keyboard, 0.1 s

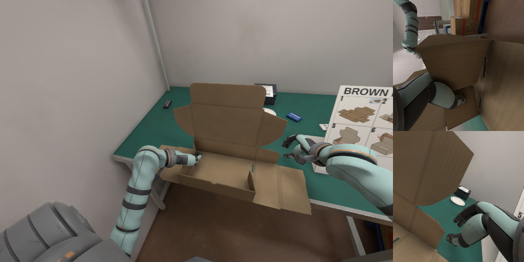R 271 450 338, -30 90 31, 29 -22 93, 26, tips 13 20 104, 18 59 105, 4 59 105. L -60 492 369, 24 63 74, -95 2 30, 0, tips 12 -35 104, 18 -44 106, 3 -43 103. Base. Head 34 35. Camera 1312, -7 69 72, 99 11 0

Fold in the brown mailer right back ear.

-
